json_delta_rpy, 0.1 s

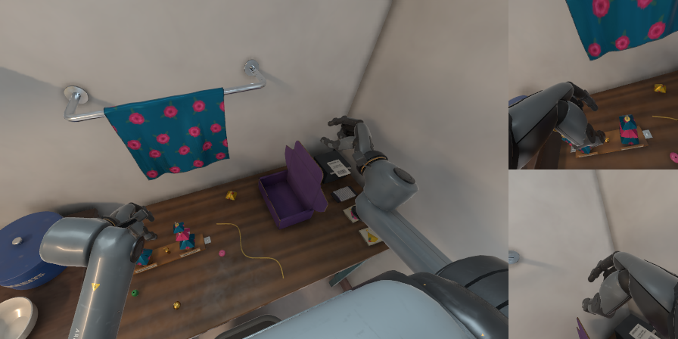R 484 -381 1132, 85 32 -43, 50 -75 43, 19, tips 17 22 123, 26 71 125, 6 44 75, -13 41 67. L 453 160 973, 0 -29 -96, -96 -25 8, 25, tips 17 -18 124, 26 -75 125, 6 -44 75, -13 -40 66. Base. Camera 124 -26 1493, 62 -22 -75, -33 -94 0

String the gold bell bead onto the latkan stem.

{"left": {"grip": 0.30, "thumb": {"thumb_x": 0.1, "thumb_y": 4.2, "thumb_z": 0.5}, "index": {"index_x": 0.5, "index_y": -4.5, "index_z": 1.0}}}
